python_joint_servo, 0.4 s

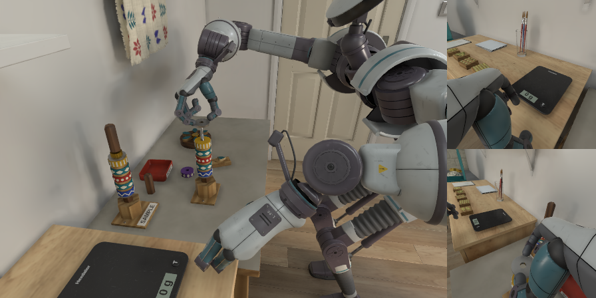R joints 132 30 -87 114 82 -52 66, 623 179 267, -25 37 -89, 83 56 0, 23, tips 25 28 134, 26 87 136, 9 56 79. L joints 97 114 -70 131 60 -45 95, 544 556 183, 37 -33 -87, -66 -75 1, 36, tips 23 -19 141, 23 -97 143, 8 -54 93. Torso joints 334. Camera 516 908 605, 5 -86 -50, -100 -5 -2
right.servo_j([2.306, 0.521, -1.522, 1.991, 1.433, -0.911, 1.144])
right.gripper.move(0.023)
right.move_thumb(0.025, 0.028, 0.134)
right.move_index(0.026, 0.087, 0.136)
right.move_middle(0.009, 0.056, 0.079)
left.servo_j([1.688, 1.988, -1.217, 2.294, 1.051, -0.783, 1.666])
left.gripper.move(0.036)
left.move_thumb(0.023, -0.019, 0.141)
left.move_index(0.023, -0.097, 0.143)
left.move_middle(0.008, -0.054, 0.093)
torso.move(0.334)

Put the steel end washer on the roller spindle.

right.servo_j([2.285, 0.533, -1.518, 1.995, 1.428, -0.886, 1.143])
right.gripper.move(0.008)
right.move_thumb(0.025, 0.035, 0.131)
right.move_index(0.027, 0.079, 0.133)
left.move_index(0.023, -0.098, 0.144)
left.move_middle(0.008, -0.055, 0.093)
